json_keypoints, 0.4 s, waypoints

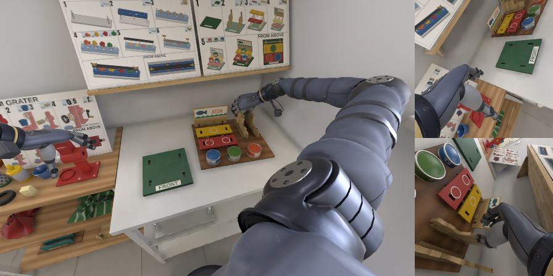R 453 -644 128, 40 -27 -88, 60 80 3, 29, tips 15 25 124, 21 69 125, 4 69 125, -12 69 122, -28 71 110. L 607 17 213, 0 0 -100, -37 93 0, 96, tips 15 12 123, 21 -106 124, 4 -106 125, -13 -107 122, -28 -104 102. Base. Head -45 44. Camera 108 -58 594, 51 -51 -70, -71 -71 0
{"right": {"points": [404.3, -612.4, 232.7, 438.1, -663.8, 126.9, 467.2, -624.8, 128.4], "thumb": [15.0, 25.0, 124.3], "index": [21.0, 68.5, 125.4], "middle": [4.1, 68.9, 125.0], "ring": [-12.4, 69.3, 121.7], "little": [-27.7, 71.1, 109.6]}, "left": {"points": [607.5, 16.7, 332.8, 585.7, 70.6, 212.8, 629.1, -37.0, 212.7], "thumb": [15.1, 12.0, 123.1], "index": [21.1, -105.7, 124.2], "middle": [4.0, -106.2, 125.3], "ring": [-12.5, -106.9, 121.5], "little": [-28.1, -104.4, 102.2]}, "base": [0.0, 0.0, 0.000], "head": [-0.787, 0.769]}

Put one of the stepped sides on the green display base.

{"right": {"points": [393.3, -627.8, 221.7, 430.7, -681.3, 118.0, 457.2, -640.6, 118.0], "thumb": [14.9, 24.6, 124.4], "index": [20.9, 68.1, 125.9], "ring": [-12.5, 69.3, 121.7], "little": [-27.6, 71.0, 109.6]}, "left": {"points": [607.3, 16.5, 332.9, 585.6, 70.5, 213.0, 628.9, -37.1, 212.8]}}
